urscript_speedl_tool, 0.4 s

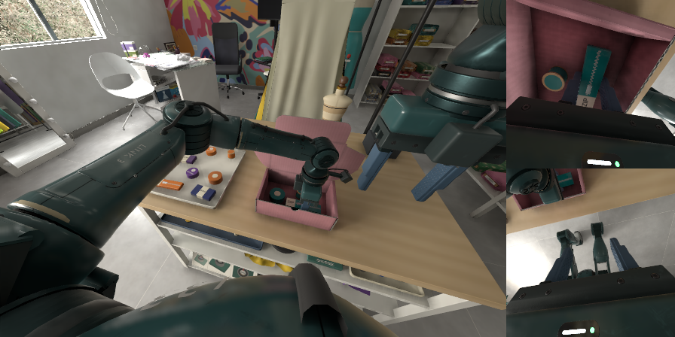R 207 188 168, 0 100 0, 96 0 -27, 65. L 163 452 321, 0 100 -1, -28 -1 -96, 32. Base. Head 16 42. Camera 481, 0 67 74, 100 0 0

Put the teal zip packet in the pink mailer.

speedl(in_tool([0.000, 0.000, 0.000, 0.00, 0.00, 0.00]), a=5) # right
rq_move(162) # right
speedl(in_tool([0.000, 0.001, 0.030, 0.00, 0.00, 0.00]), a=5) # left
rq_move(255) # left
set_base([0.000, 0.000, 0.000])
set_head([0.00, 0.00])
